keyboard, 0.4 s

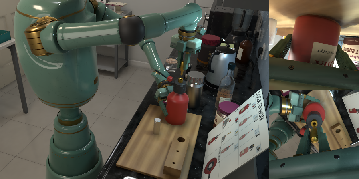R 216 450 991, 1 100 1, 77 0 -63, 17. L 215 681 993, 32 48 -82, 93 0 36, 92. Base. Camera 740, 2 50 87, 100 -4 0

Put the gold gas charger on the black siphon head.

R> f8 x17 L> x10
